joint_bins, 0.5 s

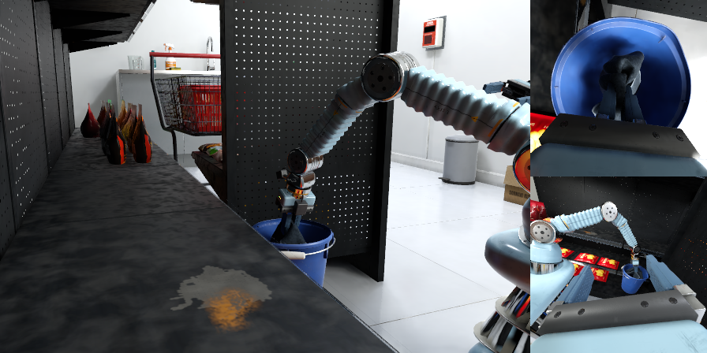R joints 17 20 7 104 58 88 34, 465 -116 608, -11 99 -9, 92 13 37, 94. L joints 18 50 -14 79 -3 24 154, 632 457 234, 33 6 -94, -1 -100 -6, 15. Torso joints 171. Camera -447 944 618, 92 -35 -19, -36 -93 0

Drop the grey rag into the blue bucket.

128 128 128 128 128 128 128 255 128 128 128 127 129 129 129 200 128
